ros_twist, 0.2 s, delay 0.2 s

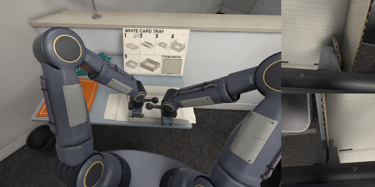R 357 -54 43, 7 1 -100, 99 13 7, 2. L 372 89 26, 0 0 -100, -99 -13 0, 0. Base. Camera 44 13 694, 58 11 -81, 18 -98 0

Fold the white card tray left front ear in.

right_twist: {linear: {x: 0.000, y: 0.000, z: 0.000}, angular: {x: 0.00, y: 0.00, z: 0.00}}
right_gripper: {position: 0.000}
left_twist: {linear: {x: 0.053, y: 0.078, z: 0.001}, angular: {x: 0.00, y: 0.00, z: 0.00}}
left_gripper: {position: 0.000}
cmd_vel: {linear: {x: 0.000, y: 0.000}, angular: {z: 0.00}}
